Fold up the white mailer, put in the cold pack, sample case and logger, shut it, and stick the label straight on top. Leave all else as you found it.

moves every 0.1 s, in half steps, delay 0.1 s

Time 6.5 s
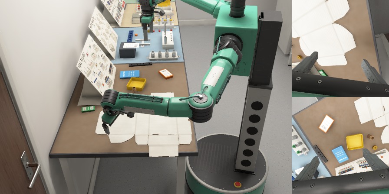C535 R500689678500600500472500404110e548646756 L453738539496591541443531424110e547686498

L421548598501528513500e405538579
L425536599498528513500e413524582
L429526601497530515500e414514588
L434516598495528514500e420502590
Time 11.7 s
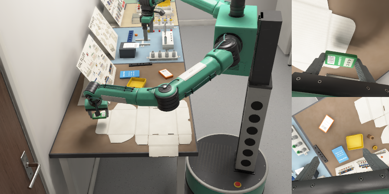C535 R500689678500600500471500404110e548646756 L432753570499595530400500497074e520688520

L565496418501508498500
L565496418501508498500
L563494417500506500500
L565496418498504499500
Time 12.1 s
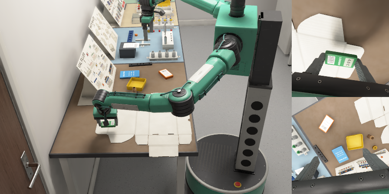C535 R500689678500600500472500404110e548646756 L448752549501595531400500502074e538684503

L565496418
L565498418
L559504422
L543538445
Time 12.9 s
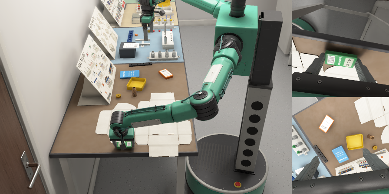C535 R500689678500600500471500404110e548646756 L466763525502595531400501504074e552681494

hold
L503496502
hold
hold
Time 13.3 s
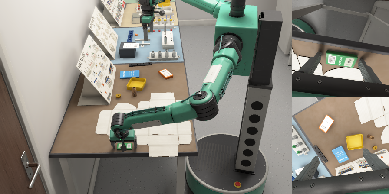C535 R500689678500600500472500404110e547646756 L466764525501595530400500504093e553681494

L502498501
hold
L502498501
hold
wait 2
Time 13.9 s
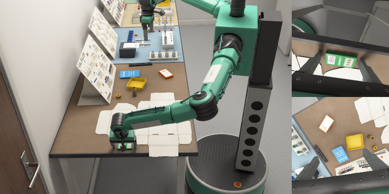C535 R500689678500600500472500404110e548646756 L466765525501595530400500504093e552681495

L501460491500498500500
L501424486498496499500
L501420498494484498500
L501436518491474499500
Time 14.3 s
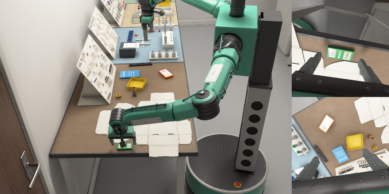C535 R500689678500600500472500404110e548646756 L465753524500596529400501498093e555678493

L499454539490470497500
L498464550490468497500
L499466556490468497500
L502468556490468497500
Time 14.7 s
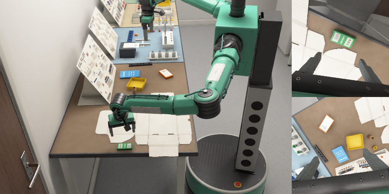C535 R500689678500600500471500404110e548646756 L465745532496598521403501477093e555677493

L502468556490468497500
L500468557490468497500e471500513
L502468556491470496500
L501470553492472497500
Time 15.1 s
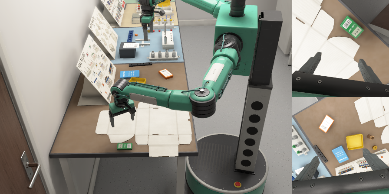C535 R500689678500600500472500404110e547646756 L464738545495599511412501452093e550678496

L501480533494482498500
L502492511
L504498501500498500500
hold
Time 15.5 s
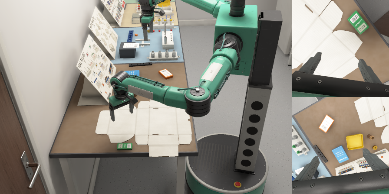C535 R500689678500600500471500404110e547646756 L464736550495600508416500445093e547678497

hold
hold
B494503503
B485509509
B474515515
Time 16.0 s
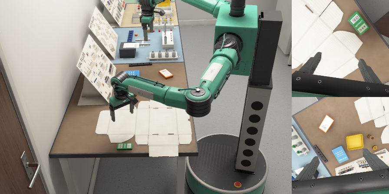C535 R500689677501600499472500404110e548646755 L465736549495600508417500445093e548678496

B464520521
B455524525
B449528529
B446530531
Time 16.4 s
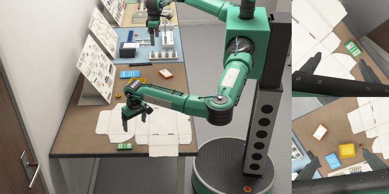C535 R511689657500600500478500403110e553646738 L483736527494600508420500440093e570678479

B445530532
B444530532
B447528530
B453525527
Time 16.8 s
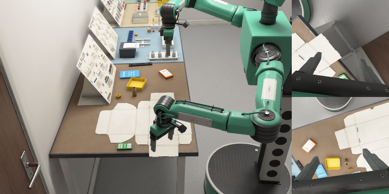C535 R529689626501600500487500401110e564646712 L515736494494600508426500432093e605678456

B459522524
B469517519
B480512513
B490506506
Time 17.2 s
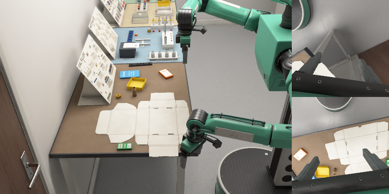C535 R546689605500600500494500400110e574646693 L541736472493599507431500427093e633678441

hold
hold
hold
L507496498
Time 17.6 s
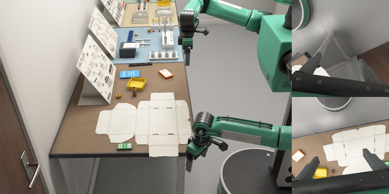C535 R547690603501600500495500400110e575646690 L543736470493600507432500427093e637678438

hold
hold
hold
hold
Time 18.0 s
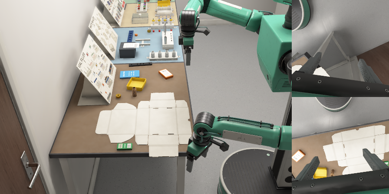C535 R548689602500600500495500400110e575646690 L544736469493599507432500427093e637678438

hold
hold
R504498501
R510502497495504496500
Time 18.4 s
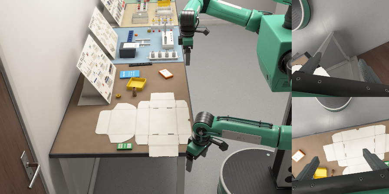C535 R548689603501600500495500400110e575646690 L544736469493600507432500427093e637678438

R518506493487510491500e500510510
R525508489481516486500e503512520
R535508483475522480500e506516526
R545506479468530472500e506524532
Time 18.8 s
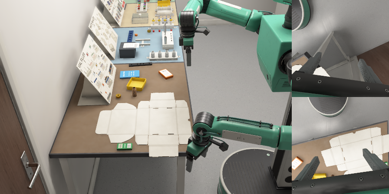C535 R551690601507599491488492401110e576647693 L544736469493600507432500427093e637678438

R553500472463538463500e509528539
R555490468461546455500e513530544
R556478467460554443500e517536552
R552464469458560435500e522538558
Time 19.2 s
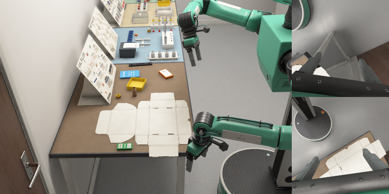C535 R561691594526589462457476413110e578652701 L544736469493600507432500427093e637678438

R542448473459566423500e527542562
R527434480460570412500e531544562
R507426490461572400500e537544564
R486424505466572391500e541544562
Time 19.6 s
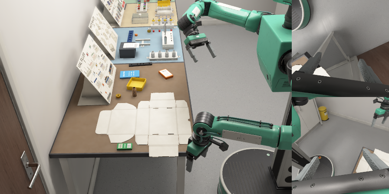C535 R570680588538553424413494452110e584660715 L544736469493600507432500427093e637678438

R462432522467570382500e547544564
R439444540468570375500e553542563
R423466558468568370500e556542558
R417494573469564369500
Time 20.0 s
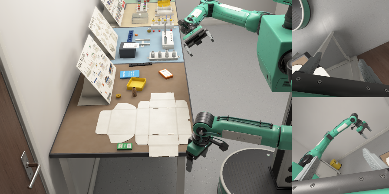C535 R562666591515506401425566493110e594668729 L544736469493600507432500427093e637678438

R419522584471560370500
R428552591470556374500
R439574597471556380500
R459590597474552387500
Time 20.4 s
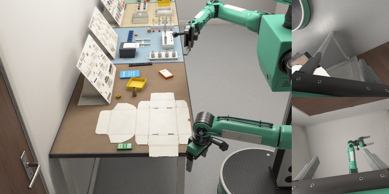C535 R543672611461496408522597487110e611676743 L544736469493600507432500427093e637678438

R480602595475550392500
R502604586479548403500
R518602577482544413500
R529592568484538424500e545512520
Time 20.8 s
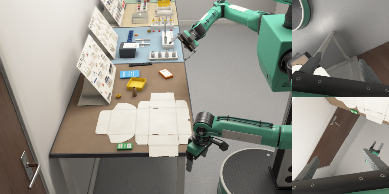C535 R540694630436524427572551454110e624678750 L544736470493600507432500427093e637678438

R536580556488532435500
R535564543493526448500
R532548534495522462500
R526532522497514473500
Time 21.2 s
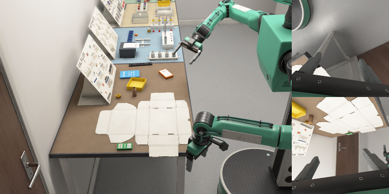C535 R546710641437547438575515435110e630679753 L544736470493600507432500427093e637678438

R516516512499508484500
R506506505
R502500501500500500500
hold
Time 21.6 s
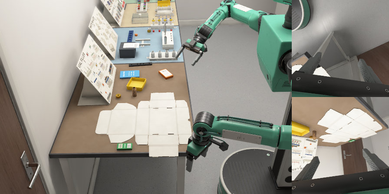C535 R549715644439554442571504430110e632680754 L544736470493600507432500427093e637678438

hold
R502498501
hold
hold
R503498502
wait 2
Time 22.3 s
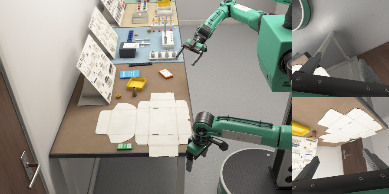C535 R549715644439554442571504430110e632679754 L544736470493600507432500427093e637678438

R501500496501502498480 L504498508500498500460
R484510474504510488500 L515498541501492506460
R467522451506518478500 L526500576505484511460
R458528442510522473500 L528500590506480512460
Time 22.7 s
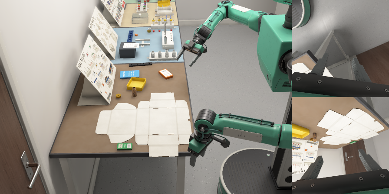C535 R546717639440561447566500425090e621681749 L547736478489599507437499422041e639678438

R458530439511522471500 L530500594506480512460
R462528440510522473500 L532500595506480512500
R464528441510524473500 L532500595506480512500
R465530442510524473500e409498414 L533502594505480511500
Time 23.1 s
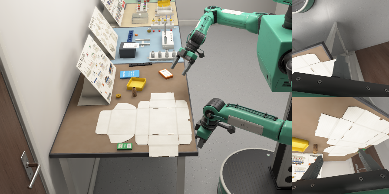C535 R536724626448576463552494415090e598683732 L553737498479597509450497414000e639679438

R465534442510524473500e415494406 L530508594505480511500
R466534445510522473500e425494406 L529512593506480512500
R467536444510522473500 L529516593506480512500
R468536445510522473500 L527522592506480512500e446524520
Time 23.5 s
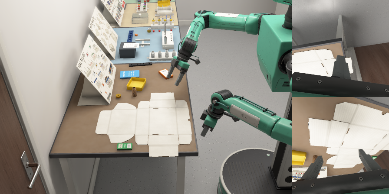C535 R528732613460589477534491406090e581682712 L559739518469595508464496407000e632683440

R468538445510524473500 L527528592506480512500e438532527
R468538445510524473500 L527530589506480512500
R470538443508522471500 L527536589505480511500
R471536444509522474500 L524538586505480511500
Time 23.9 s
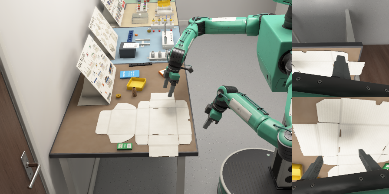C535 R520741600478597490516493401090e572684689 L564746537460591506479497402000e618692447

R471536444509524474500 L525538588506478512500
R471536444509524474500 L525538585505478514500
R474532447509520474500 L525536580505480511500e439572574
R485518469506512485500 L518522550502488507500
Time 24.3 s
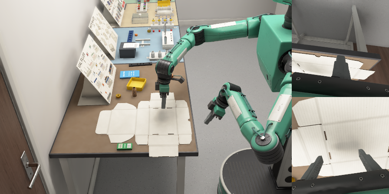C535 R514750587498600499498499400090e568688663 L569755555451587502495500400000e603709462

R496504492 L507506518
hold
R504498505499500502500
R500506503
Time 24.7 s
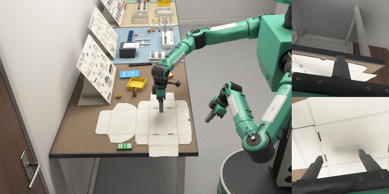C535 R513750586500600500496500400090e568688660 L570756558450587502496500400000e602711465

R500544500
R501578498e507538483
R503564500
R503530502
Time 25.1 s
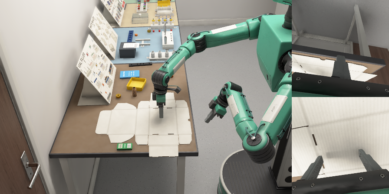C535 R513763586500600500496500400090e569694658 L570756557450587502496500400000e602711464

R503514502 L503496502
R503516502
R502518501 L503498502
R505524504
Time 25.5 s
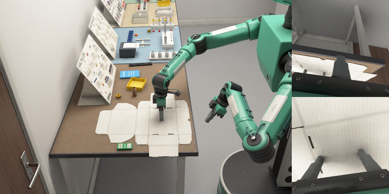C535 R513765586500600499496499400089e569695658 L570756557450587502496500400000e602710464

R517526510
R533526516 L499500502
R546528521 L500498503500502500500
R552528523 L504496505
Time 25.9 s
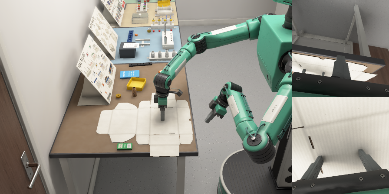C535 R517765587498600499496499400090e569696663 L570756557450587502496500400000e602710464

R555528523e505514534
R551528522
hold
R515528506
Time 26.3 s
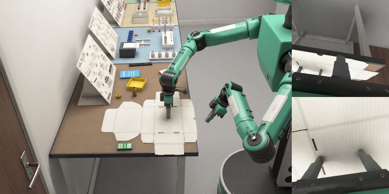C535 R523765590498600499496499400090e570696669 L570756558450587502495500400000e602710464

hold
hold
R509528504
hold
R512528504 L500498500
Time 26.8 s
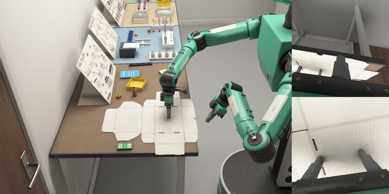C535 R523765590499600499496499400090e570696669 L570756558450587502495500400000e602710464

R526528504 L499498492
R540528502 L499498484
R533528502 L503498490500502500500
R519530501 L502498497
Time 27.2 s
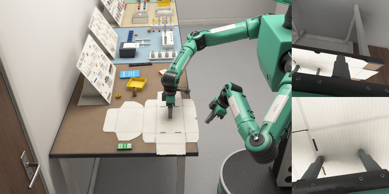C535 R526765590498600499496499400090e570696671 L570756555450587502495500400000e604709462

hold
R512528504
hold
hold
L490532503499500504500
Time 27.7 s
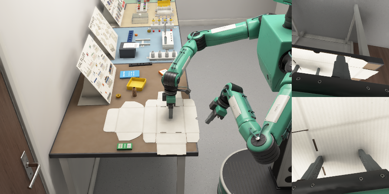C535 R526765590499600499496499400090e570696671 L570756555450587503494500400000e604709461

L480564503500500510500
L477576501501500513500e515530503
L477566501502500511500e511522505
L479536502500500507500
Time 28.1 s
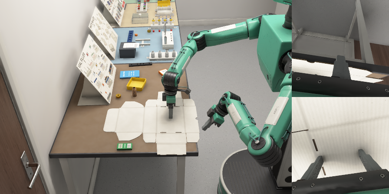C535 R526765590499600499496499400090e570696671 L565771555444583503495500400000e607715462

L482500504
L483486503
L486486502
L489478502
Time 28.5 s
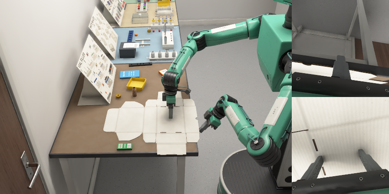C535 R526765590499600499496499400090e570696671 L562770555443582503495500400000e606715463

L493466502
L489456502501500496500
L482452504500500490500
L470448503500500483500
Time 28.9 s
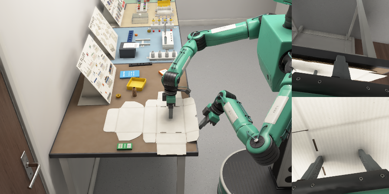C535 R526765590499600499496499400090e570696671 L560762556446584503495500400000e604711463

L462452505499500474500e462458512
L455458504498500469500
L449466505498500466500
L446478506497500463500
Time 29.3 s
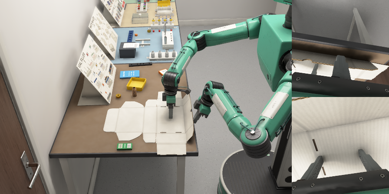C535 R526765590499600499496499400090e570696671 L552754556463593502494500400000e598704465

L446488506498500462500
L451498506499500464500
L456508505499500467500
L469518505500500476500
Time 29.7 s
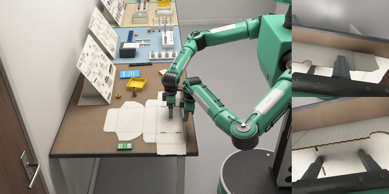C535 R526765590499600499496499400090e570696671 L541753557493600500494500400000e587701475

L480528503499500487500
L489538502499500494500
L496540499500500500500
L522512494504500515500
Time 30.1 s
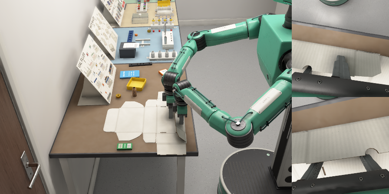C535 R526765590499600499496499400090e570696671 L538758557500600500494500400000e586703478

L552494486506498526500e544496443
L568490475509498531500
L568502465511498533500
L551520451509498531500
